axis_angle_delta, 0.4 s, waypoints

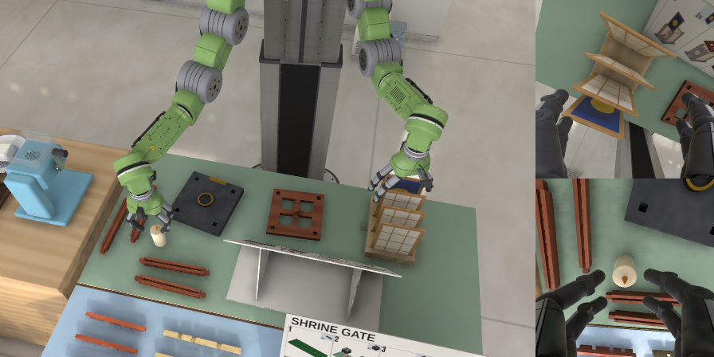R 530 -376 890, 0 0 -100, 0 100 0, 44, tips 18 -30 147, 18 30 146, -18 30 146, -18 -30 146. L 428 292 1011, 0 0 -100, 32 -95 0, 126, tips 18 74 147, 18 -74 147, -18 -74 147, -18 74 147. Base. Camera 1183 6 2031, -59 -5 -80, -10 100 0

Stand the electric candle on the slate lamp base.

right position: -0.1 0.0 -3.4; gripper: 4.4; thumb: 0.0 0.0 0.0; index: 0.0 0.0 0.0; middle: 0.0 0.0 0.0; ring: 0.0 0.0 0.0
left position: 0.1 0.0 0.0
base: 0.0 0.0 0.0
